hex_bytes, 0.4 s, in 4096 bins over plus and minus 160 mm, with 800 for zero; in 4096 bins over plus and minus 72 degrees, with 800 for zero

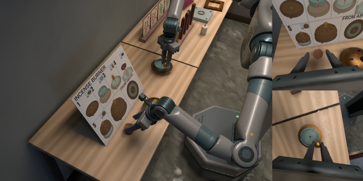R 199 981 1110, 0 100 0, 62 0 -79, 25. L 3 991 684, -50 83 26, 47 0 88, 75. Camera 1867, 2 74 67, 100 -3 0

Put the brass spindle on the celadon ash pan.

8926D385A7F77FE705FF28018018018008008006AF
